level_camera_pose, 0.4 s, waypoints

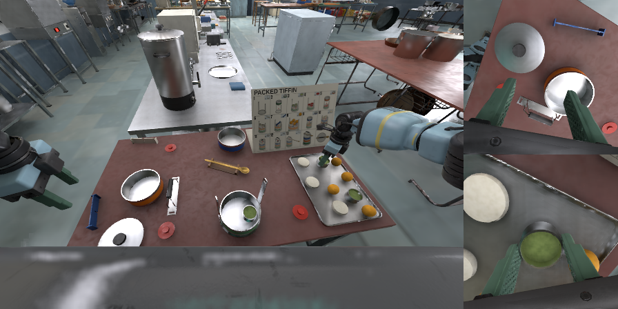R 420 542 447, 0 100 0, 68 0 73, 51. L -400 342 180, 0 100 1, -38 -1 92, 60. Base. Head 0 49. Camera 589, 0 75 66, 100 0 0
R605636362500600500568500573051 L400586295500600501462499592060 B500500500 E500500

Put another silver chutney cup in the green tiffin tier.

R595626359500600500568500573041 E500499
